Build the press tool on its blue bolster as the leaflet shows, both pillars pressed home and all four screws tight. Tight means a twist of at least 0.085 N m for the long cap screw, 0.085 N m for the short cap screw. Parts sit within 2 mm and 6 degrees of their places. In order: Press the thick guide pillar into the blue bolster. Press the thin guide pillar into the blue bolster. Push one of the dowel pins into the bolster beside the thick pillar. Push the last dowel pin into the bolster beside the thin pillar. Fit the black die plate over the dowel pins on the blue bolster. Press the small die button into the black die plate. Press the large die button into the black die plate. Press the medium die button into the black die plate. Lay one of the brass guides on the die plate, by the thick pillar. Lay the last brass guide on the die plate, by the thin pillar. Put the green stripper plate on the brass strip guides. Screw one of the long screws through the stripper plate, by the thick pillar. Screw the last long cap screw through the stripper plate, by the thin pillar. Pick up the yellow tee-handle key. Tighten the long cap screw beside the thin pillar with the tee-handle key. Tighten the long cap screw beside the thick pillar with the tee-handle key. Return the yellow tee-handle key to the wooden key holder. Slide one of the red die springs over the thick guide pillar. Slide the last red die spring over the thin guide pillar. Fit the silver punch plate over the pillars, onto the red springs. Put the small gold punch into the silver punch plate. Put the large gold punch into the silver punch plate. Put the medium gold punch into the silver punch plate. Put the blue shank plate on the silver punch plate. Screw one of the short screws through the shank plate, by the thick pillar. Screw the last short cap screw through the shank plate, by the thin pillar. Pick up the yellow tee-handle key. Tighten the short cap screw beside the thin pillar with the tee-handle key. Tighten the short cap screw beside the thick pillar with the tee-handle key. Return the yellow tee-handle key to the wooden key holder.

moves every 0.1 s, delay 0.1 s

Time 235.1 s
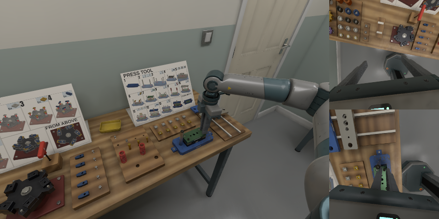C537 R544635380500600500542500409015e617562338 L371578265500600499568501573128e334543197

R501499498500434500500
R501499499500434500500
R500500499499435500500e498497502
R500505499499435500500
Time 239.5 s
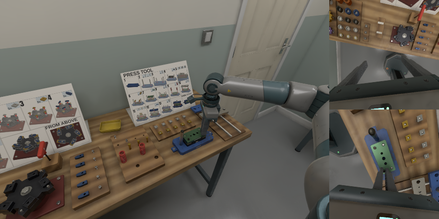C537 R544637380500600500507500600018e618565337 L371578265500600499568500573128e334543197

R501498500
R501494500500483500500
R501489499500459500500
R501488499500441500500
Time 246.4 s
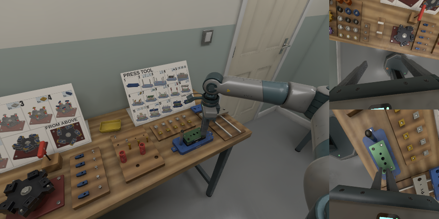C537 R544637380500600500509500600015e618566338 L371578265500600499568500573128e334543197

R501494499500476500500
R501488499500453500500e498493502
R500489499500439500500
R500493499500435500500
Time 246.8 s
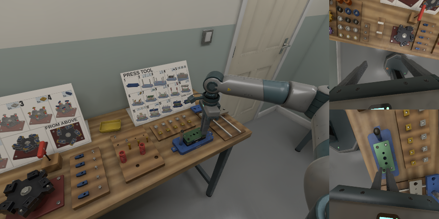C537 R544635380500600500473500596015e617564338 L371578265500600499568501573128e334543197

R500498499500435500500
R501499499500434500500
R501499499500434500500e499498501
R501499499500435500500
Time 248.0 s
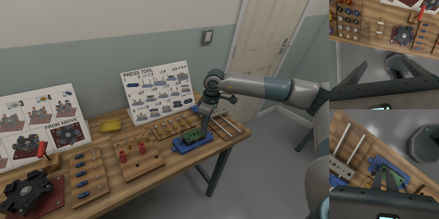C537 R544634380500600500462500408015e618563338 L371577265500600499568500573128e334543197

R501499499500435500500e497499502
R500499499500434500500
R500499499500434500500
R500500499500435500500
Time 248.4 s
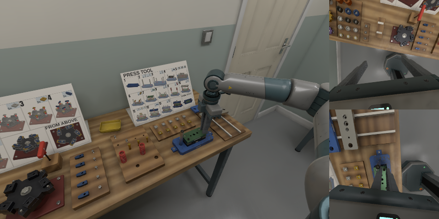C537 R544634380500600500542500409015e618563337 L371578265500600499568501573128e334543197

R501499499500435500500e498496502
R501499499500435500500
R501499499500434500500
R500505499500434500500
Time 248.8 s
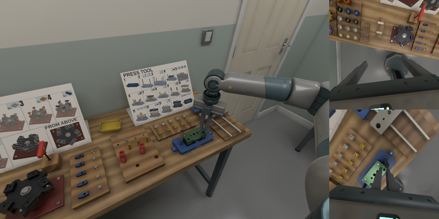C537 R544633380500600500595500469015e618561337 L371577265500600499568500573128e334543197

R500511499500435499500
R500510499500435499500
R500505500500436500500e496499503
R501500500500453500500
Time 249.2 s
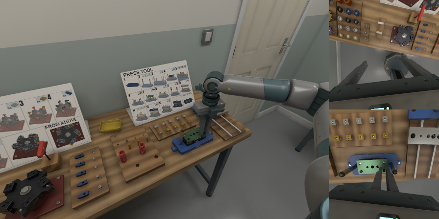C537 R544636380500600500588500548015e617563338 L371577265500600499568500573128e334543197

R501499499500475500500
hold
hold
hold
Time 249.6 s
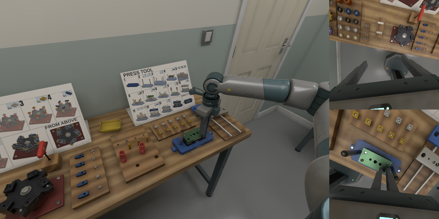C537 R544637380500600500568500574015e618562338 L371577265500600499568500573128e334543197

R500498500500501500486
R500498500500504500500
R500498499500523500500
R500498499501544500500
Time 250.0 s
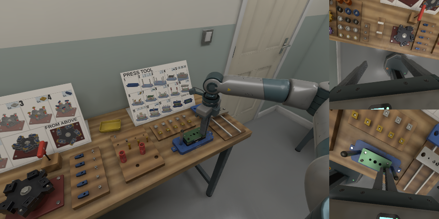C537 R544637380500600500574500567009e617562338 L371577265500600499568501573128e334543197

R500498499501559500500
R500498499500564500500
R500498499500565500500e499499501
R500498499500566500500
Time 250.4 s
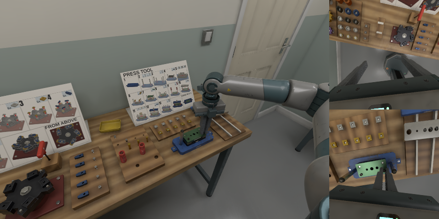C537 R544637380500600500600500497009e617563338 L371577265500600499568501573128e334543197

R500498499501566500500
R500498499501566500500
R500498499501565500500
R500498499500565500500
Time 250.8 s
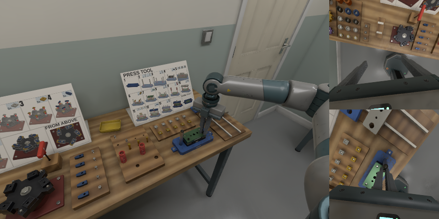C537 R544637380501600500565500424009e617564338 L371578265500600499568501573128e334543197

R500498499500565500500e499499501
R500498499501565500500
R500498499501565500500
R500498499501566500500
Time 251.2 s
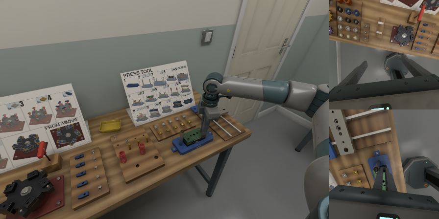C537 R544637380501600500489500401009e617564338 L371578265500600499568501573128e334543196

R500498499501566500500
R500498499501565500500e499499501
R500498499501565500500
R500498500501565500500
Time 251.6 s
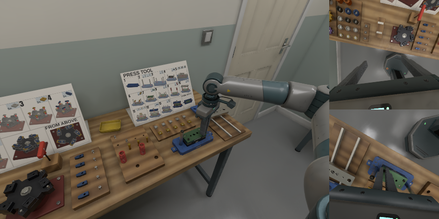C537 R544637380501600500420500440009e617564338 L371578265500600499568501573128e334543197

R500498500501566500500
R500498500501566500500
R500498500501565500500e499499501
R500498500501565500500
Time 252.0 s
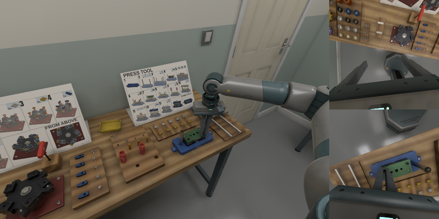C537 R544637380500600500402500519009e617565338 L371578265500600499568501573128e334543197

R500498500501565500500
R500498499500566500500
R500498499500566500500
R500498499501565500500
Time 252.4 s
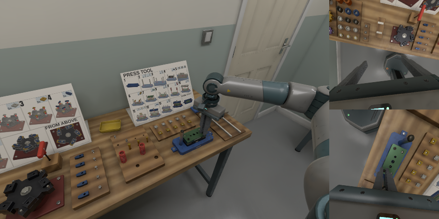C537 R544637380500600500447500585009e617566337 L371578265500600499568501573128e334543197

R500499499501564500500e499499501
R500498499500549500500
R500498499500527500500
hold
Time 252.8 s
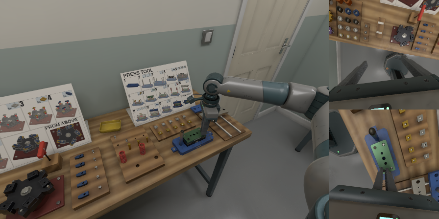C537 R544637380500600500507500600009e617566337 L371578265500600499568501573128e334543197

hold
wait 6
R500497499500500500510
R500497499500500500506
hold
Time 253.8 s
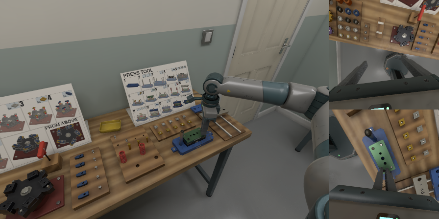C537 R544637380500600500508500600019e617566338 L371578265500600499568500573128e334543197

hold
R501496499
R501483499
R501468499
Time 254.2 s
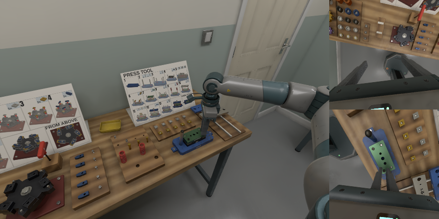C537 R544636380500600500508500600015e618565338 L371578265500600499568501573128e334543197

R501453499
R497450499500496500500
R487462500500481500500
R476478500500467500500
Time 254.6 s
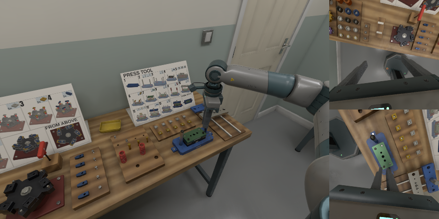C537 R543621380500600500505500600015e616560339 L371578265500600499568501573128e334543197

R469489501500458500500
R468493501500455500540e473496519
R468493501500455500540
R469493500500455500540
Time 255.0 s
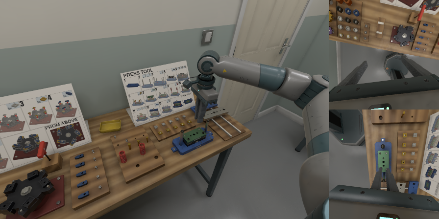C537 R532616380500600500455500589042e608559345 L371578265500600499568501573128e334543197

R468493500500455500539
R468494500500455501500
R470495501500457501500
R475497500500464500500
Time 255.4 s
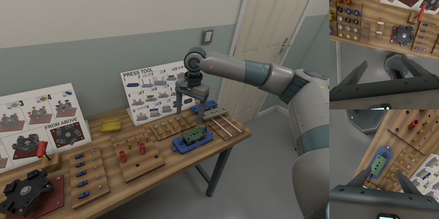C537 R521614381500600500414500551094e598558351 L371577265500600499568500573128e334543197

R485498500500478500500
R494499499500490500500
hold
hold
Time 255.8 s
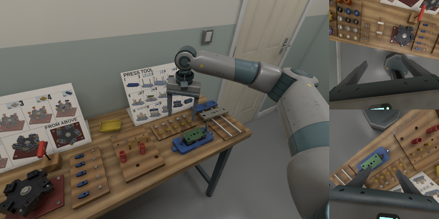C537 R515613381500600500403501526094e594558352 L371577265500600499568500573128e334543197

hold
hold
hold
R501500500
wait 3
B501501501
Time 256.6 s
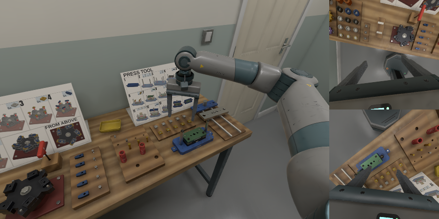C537 R515613381500600500404500526094e594559352 L371577265500600499568500573128e334543197

B503504508
B507510520
B511516533
B515523544
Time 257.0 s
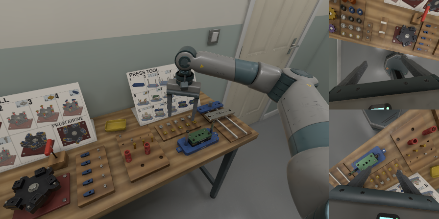C537 R515614381500600500404500526094e593559352 L371577265499600499568501573128e332543197

R497499498 B518528554
B521532562
B522535568
B523538573
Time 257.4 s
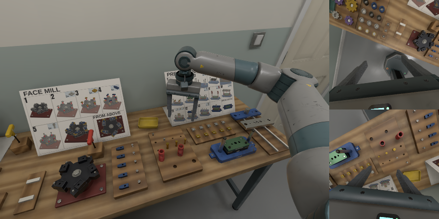C537 R515614381500600499404500526094e594559352 L371577265500600499568501573128e334543196

B524539576
R500498498501500500500 B524539576
B524538574
B523536570
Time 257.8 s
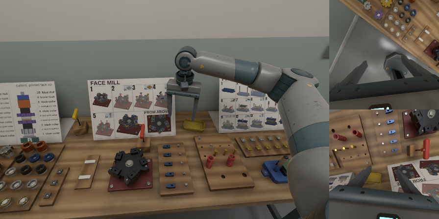C537 R516614381500600500404500526094e595558352 L371577265500600499568500573128e334543196

B521533564
B518529556
R502499499 B515523546
B511517535
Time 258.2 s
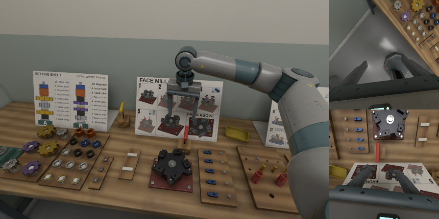C537 R516613381501600500404501526094e596558352 L371578265500600500568500573128e335543196

B507511523
B504505511
hold
hold
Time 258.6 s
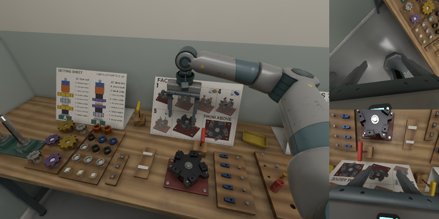C537 R516613381500600500404500526094e595559352 L372577265500600500568500573128e334543197

hold
hold
hold
hold
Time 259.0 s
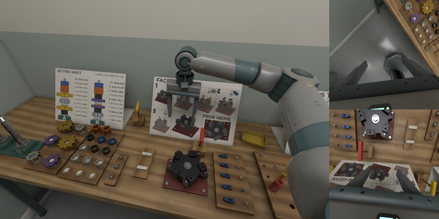C537 R516614381500600500404500526094e595559352 L371577265500600499568500573128e334543197

hold
hold
R501494499
R499488500500498500500
R490477506500490500500
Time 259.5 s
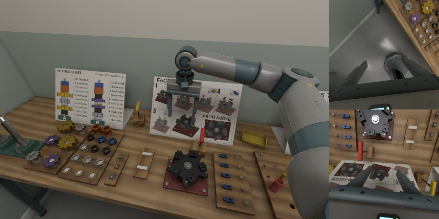C537 R515612381500600500403500526094e594558352 L371577265500600499568500573128e334543197

R479469512500479500500
R466464519500468500500
R458464524500460500500e451471515
R454466527500455500500e445470514
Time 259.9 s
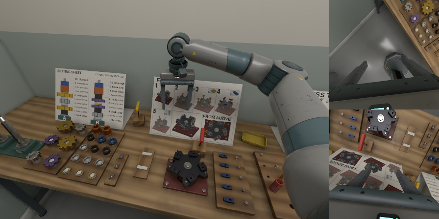C537 R505600387500600500400500491094e582551357 L371577265500600499568501573128e334543197

R453466528501453500500e443471511
R452467527501452501500e442469507
R452468528501453501500e438470504
R452467529501453501500
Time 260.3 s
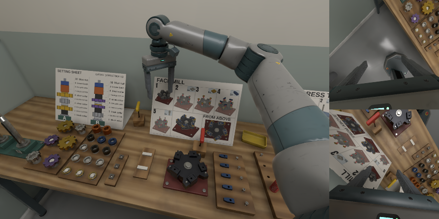C537 R487589398500600499423500437094e561540360 L371577265500600499568501573128e334543197

R453470528501453501500
R457485525501457500500
R464505522501463500500
R473530517501471500500
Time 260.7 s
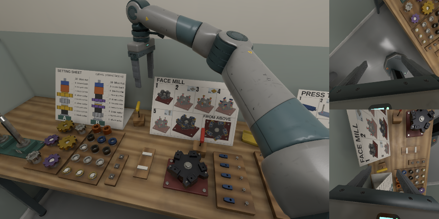C537 R471582407500600499467499406094e538535359 L371577265500600499568500573128e334543197

R481549514501478501500
R485559511501483501500
R487559509501486501500
R489550506501489500500
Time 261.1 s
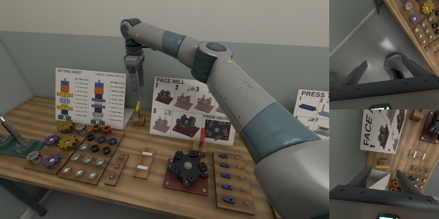C537 R464601412500600499491499400094e530545359 L371577265500600499568501573128e334543197

R492539504501492500500
R496527502501495500500
R499518501501497501500
R501510500
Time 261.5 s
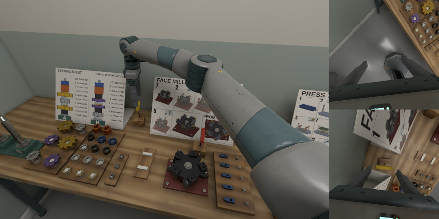C537 R462613413500600500499500400094e528551359 L371577265500600499568500573128e335543196

hold
hold
hold
hold
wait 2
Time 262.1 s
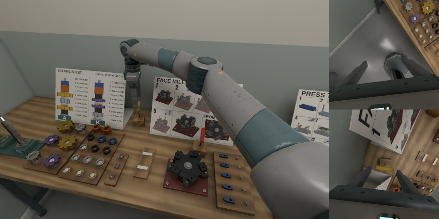C537 R461614414500600500500500400094e528552359 L371577265500600499568500573128e334543196

hold
R502504497498499501500
R502510496496498502500
R502516497
R502518498
R502518499500499501500
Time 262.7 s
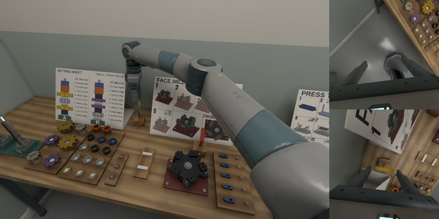C537 R461619413498600497501497400094e528555359 L371577265500600499568500573128e334543197

R502517499
R501514499
R501509499500500500500
hold
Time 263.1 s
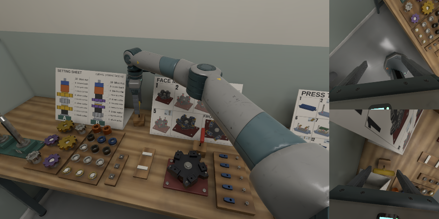C537 R462625413498600497502497400094e528558360 L371577265500600499568500573128e334543196

hold
hold
R502499499500500500460
R502499499500500500460
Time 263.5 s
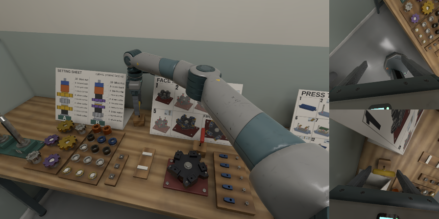C537 R462625413498600497502497400082e528559360 L371577265500600499568500573128e334543197

R501499499500500500460
R501499499500500500490
R501499499500500500490
R502499499500500500490
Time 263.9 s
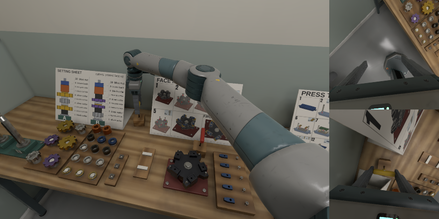C537 R461625413498600497502497400077e528559359 L371577265500600499568500573128e334543197

hold
hold
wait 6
R502492499
R503484499
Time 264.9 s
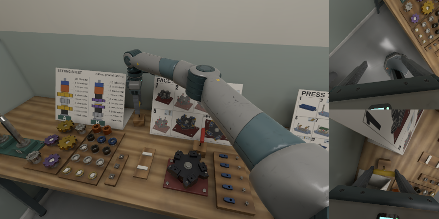C537 R462625413498600497502497400077e528558359 L371577265500600499568500573128e334543196

R502474500
R502469500
R502471499
R503475498500499500500
